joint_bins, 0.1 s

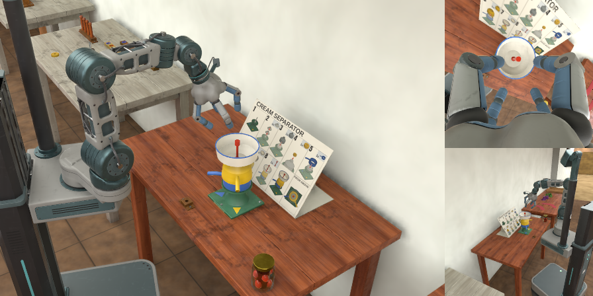R joints 60 -89 -10 112 14 53 97, 503 -9 363, 42 6 -91, 15 -99 0, 80, tips 0 -49 157, 49 0 157, 0 49 157, -50 0 157. Torso joints 554. Base. Camera 197 -1358 1216, 18 80 -58, 98 -22 0

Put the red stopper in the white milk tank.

done
